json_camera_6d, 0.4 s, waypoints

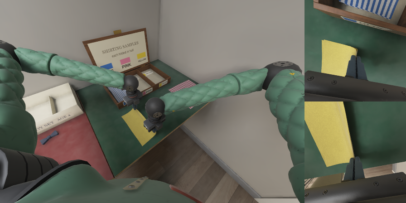R 13 165 625, 0 67 75, 78 -47 41, 2. L -116 42 735, 0 67 75, 79 -46 41, 2. Base. Head 13 48. Camera 1438, 0 -67 -75
{"right": {"position": [0.013, 0.165, 0.625], "rotation": [-0.624, -0.583, 0.521, 0.781, -0.466, 0.415], "gripper": 0.002}, "left": {"position": [-0.116, 0.042, 0.735], "rotation": [-0.619, -0.586, 0.524, 0.786, -0.462, 0.411], "gripper": 0.002}, "base": [0.000, 0.000, 0.000], "head": [0.232, 0.831]}

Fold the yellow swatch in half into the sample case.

{"right": {"position": [0.023, 0.104, 0.572], "rotation": [-0.621, -0.583, 0.523, 0.784, -0.463, 0.414], "gripper": 0.000}, "left": {"position": [-0.106, -0.019, 0.682], "rotation": [-0.618, -0.585, 0.525, 0.786, -0.458, 0.416], "gripper": 0.000}, "base": [0.000, 0.000, 0.000], "head": [0.220, 0.827]}
